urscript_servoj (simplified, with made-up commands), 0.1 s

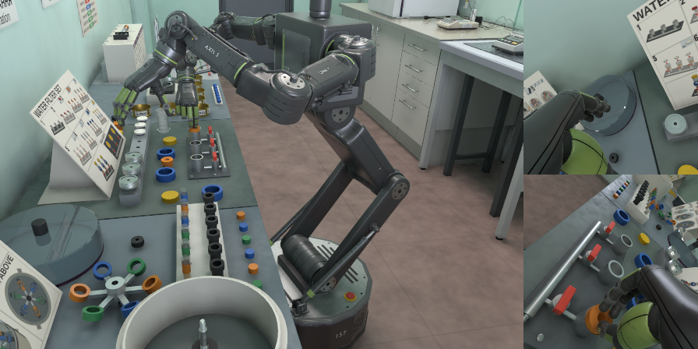R joints 74 81 -93 120 106 -45 -49, 351 -254 857, 2 2 -100, 27 96 2, 9, tips 15 35 124, 24 59 125, 6 59 125, -10 40 66, -21 39 60. L joints 84 30 -63 93 53 -93 53, 576 121 1046, 0 0 -100, -100 0 0, 96, tips 15 12 123, 21 -106 124, 4 -106 125, -13 -107 122, -28 -104 102. Torso joints 389. Base. Camera 748 1128 1409, -38 -80 -47, -90 43 1
right: servoj([1.2903, 1.4158, -1.6178, 2.0920, 1.8577, -0.7887, -0.8524])
right: rq_move(232)
right: set_thumb([0.015, 0.035, 0.124])
right: set_index([0.024, 0.059, 0.125])
right: set_middle([0.006, 0.059, 0.125])
right: set_ring([-0.010, 0.040, 0.066])
right: set_little([-0.021, 0.039, 0.060])
left: servoj([1.4603, 0.5161, -1.1060, 1.6158, 0.9328, -1.6221, 0.9269])
left: rq_move(0)
left: set_thumb([0.015, 0.012, 0.123])
left: set_index([0.021, -0.106, 0.124])
left: set_middle([0.004, -0.106, 0.125])
left: set_ring([-0.013, -0.107, 0.122])
left: set_little([-0.028, -0.104, 0.102])
set_torso([0.389])
set_base([0.000, 0.000, 0.0000])

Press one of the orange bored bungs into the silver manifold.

right: servoj([1.2667, 1.4072, -1.6353, 2.0773, 1.8620, -0.7610, -0.8805])
right: rq_move(233)
right: set_thumb([0.015, 0.035, 0.125])
right: set_index([0.023, 0.059, 0.125])
right: set_ring([-0.009, 0.040, 0.066])
right: set_little([-0.021, 0.039, 0.059])
left: servoj([1.4617, 0.5130, -1.1065, 1.6104, 0.9331, -1.6219, 0.9245])
set_base([0.000, 0.000, 0.0002])
